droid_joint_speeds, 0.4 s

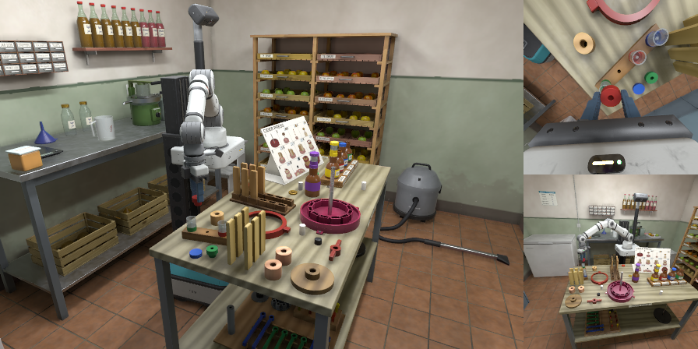R joints 67 54 61 0 64 60, 331 -643 163, 0 0 -100, 80 -60 0, 37. Torso joints 518. Base. Camera 898 -1568 647, -31 88 -35, 94 34 0

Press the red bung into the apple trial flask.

[-0.29, -0.40, 0.62, 0.00, -0.23, 0.29, 0.76, 0.000, 0.000, 0.000, 0.000]
